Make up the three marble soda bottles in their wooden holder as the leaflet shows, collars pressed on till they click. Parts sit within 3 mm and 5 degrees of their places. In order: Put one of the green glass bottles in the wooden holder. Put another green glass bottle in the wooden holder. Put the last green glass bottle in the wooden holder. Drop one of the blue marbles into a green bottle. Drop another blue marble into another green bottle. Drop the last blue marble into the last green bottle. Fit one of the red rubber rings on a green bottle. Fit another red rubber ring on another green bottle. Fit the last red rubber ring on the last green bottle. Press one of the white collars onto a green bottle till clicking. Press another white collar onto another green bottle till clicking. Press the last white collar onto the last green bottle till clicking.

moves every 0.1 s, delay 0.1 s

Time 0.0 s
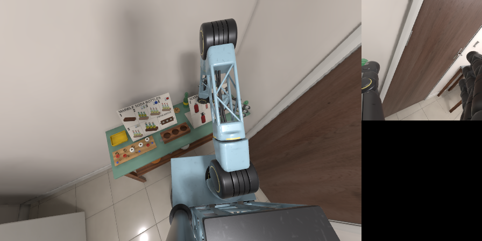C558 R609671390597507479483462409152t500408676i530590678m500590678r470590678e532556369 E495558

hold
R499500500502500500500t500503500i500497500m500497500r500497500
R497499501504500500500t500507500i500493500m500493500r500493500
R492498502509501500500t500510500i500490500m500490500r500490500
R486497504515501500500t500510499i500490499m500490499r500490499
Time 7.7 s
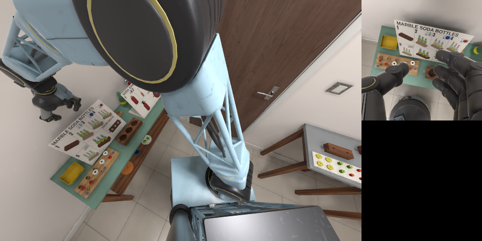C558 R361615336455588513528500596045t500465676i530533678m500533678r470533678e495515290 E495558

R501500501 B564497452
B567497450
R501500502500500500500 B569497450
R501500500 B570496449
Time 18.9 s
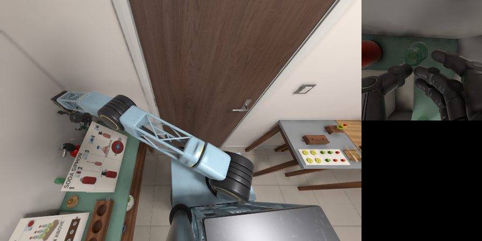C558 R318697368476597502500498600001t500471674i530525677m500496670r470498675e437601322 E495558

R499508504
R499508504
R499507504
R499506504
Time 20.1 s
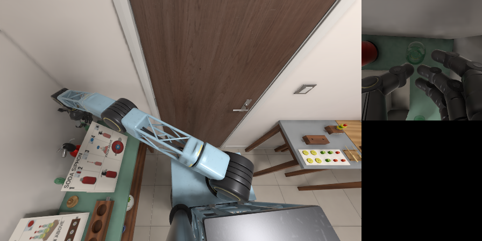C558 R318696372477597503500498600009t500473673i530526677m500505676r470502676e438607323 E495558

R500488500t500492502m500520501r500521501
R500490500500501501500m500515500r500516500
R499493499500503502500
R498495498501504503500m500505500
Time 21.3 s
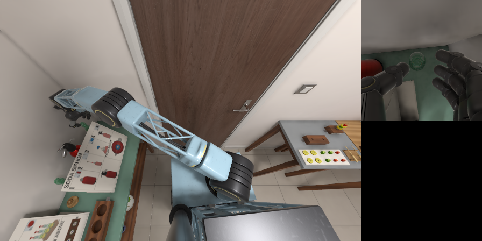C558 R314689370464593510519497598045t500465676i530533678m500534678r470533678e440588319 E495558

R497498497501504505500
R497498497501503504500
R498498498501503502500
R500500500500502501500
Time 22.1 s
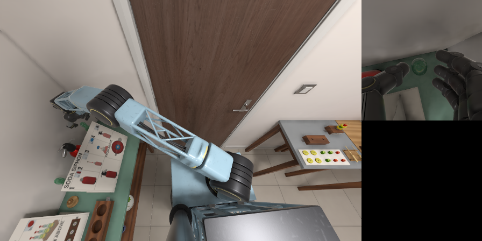C558 R312688369458590514527498596045t500465676i530533678m500534678r470533678e441585317 E495558

R500502500
R500504500
R500506499
R500506499
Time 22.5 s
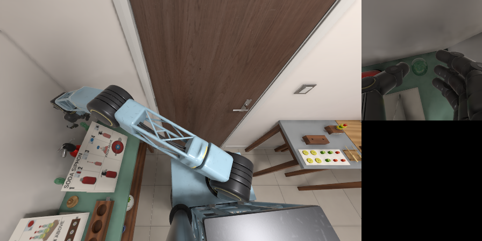C558 R312690369458590514527498596045t500465676i530533678m500534678r470533678e440586317 E495558

R501505500
R501505500
R500505500
R500505500
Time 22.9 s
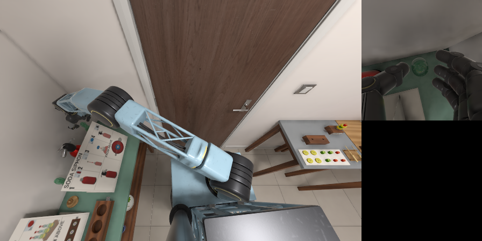C558 R312692369458590514527498596045t500465676i530533678m500534678r470533678e440587317 E495558

R500505500
R501506500
R500506500
R500505500
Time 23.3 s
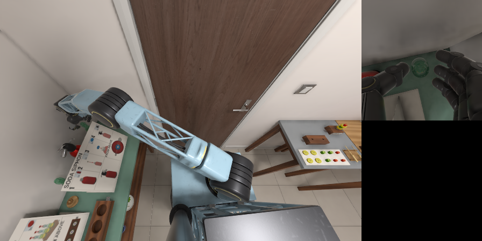C558 R312695369458590514527498596045t500465676i530533678m500534678r470533678e439589317 E495558

R501505500
R501505500
R501506500
R500506500
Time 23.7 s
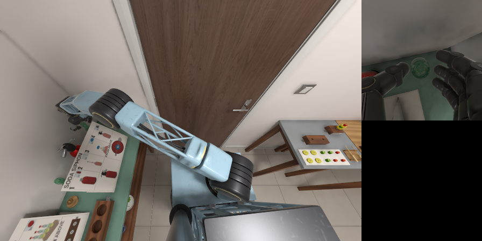C558 R312698369458590514527498596045t500465676i530533678m500534678r470533678e439590317 E495558

R500505500
R500504500
R501505500
R501506500
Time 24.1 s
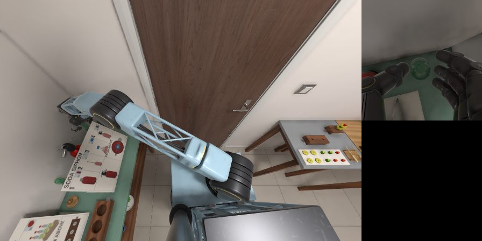C558 R312700369458590514527498596045t500465676i530533678m500534678r470533678e439591317 E495558

R501506500
R500505500
R500503500
hold
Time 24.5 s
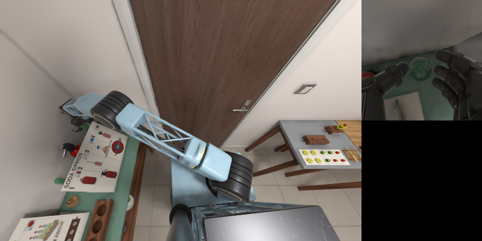C558 R312702369458590514527498596045t500465676i530533678m500534678r470533678e438593318 E495558

hold
Rr500499500
Rt500504500i500496500m500496500r500496500
Rm500495500r500495500
Rt500504500i500496500r500495500
Rt500504500i500496500m500495500r500495500
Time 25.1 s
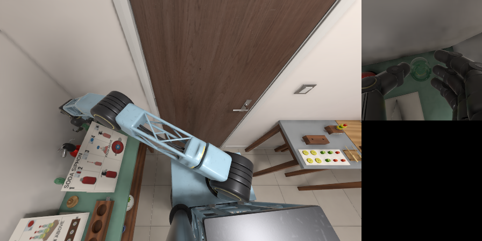C558 R312702369458590514527498596038t500468676i530529678m500529678r470529678e438593318 E495558

Rt500504500i500496500m500495500r500495500
Rt500499500i500496500m500495500r500495500
Ri500496500m500500501r500495500
Ri500496500m500501500r500495500
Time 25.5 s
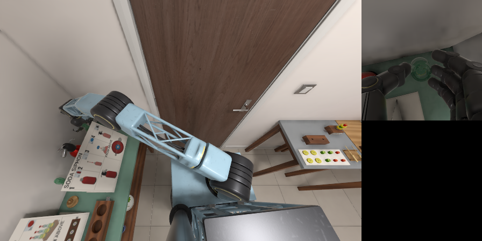C558 R312702369458590514527498596034t500468676i530525678m500526678r470523678e438593318 E495558

Ri500496500r500495500
Ri500496500r500495500
Ri500496500r500495500
Ri500496500r500495500
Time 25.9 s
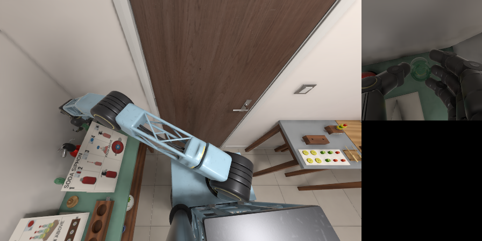C558 R312702369458590514527498596036t500468676i530520678m500527678r470517678e438593318 E495558

Ri500496500r500495500
Ri500496500r500495500
Ri500496500r500495500
Ri500496500r500495500
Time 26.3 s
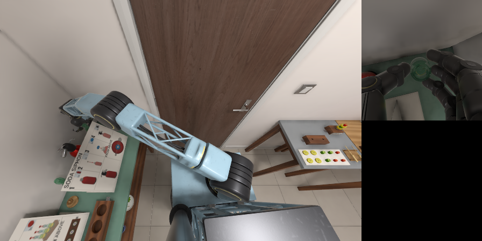C558 R312702369458590514527498596036t500468676i530516678m500527678r470512678e438593318 E495558

Ri500496500r500495500
Ri500496500r500497500
Ri500496500
Ri500496500
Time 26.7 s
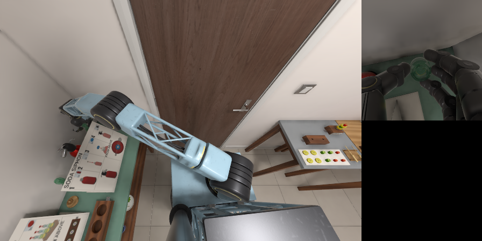C558 R312702369458590514527498596036t500468676i530511678m500527678r470507678e438593318 E495558

Rt500501500i500501500m500499500r500499500
Rt500506499i500499499m500496499r500496499
Rt500502500i500498500m500498500r500500499
Rt500499500r500501500
Rt500504499i500499499m500497499r500498499
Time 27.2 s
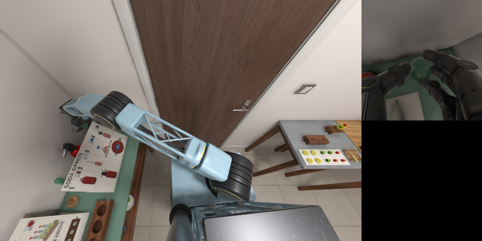C558 R312702369458590514527498596033t500469676i530509677m500526678r470505678e438593318 E495558

Rt500509497i500498498m500494498r500495498
Rt500514496i500496498m500493498r500493497
Rm500493498r500495498
Rt500510497m500491498r500496499
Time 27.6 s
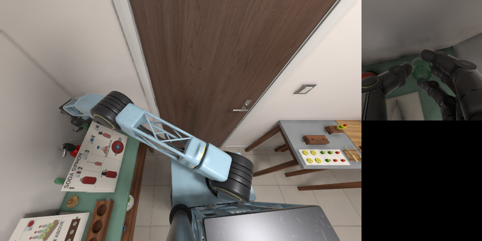C558 R312702369458590514527498596031t500473675i530505676m500527678r470501676e438593318 E495558

Ri500498500m500488497
Rt500509498m500487497r500498500
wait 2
R501494500t500510497i500497499m500487497r500499500
R501486500
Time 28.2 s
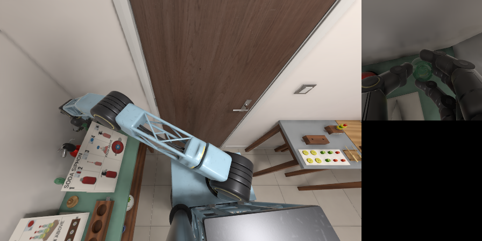C558 R312702369458590514527498596031t500473675i530504676m500527679r470497675e438592317 E495558

R500474500t500511497m500486496r500498500
R501464500
R501455500m500484496
R501449500
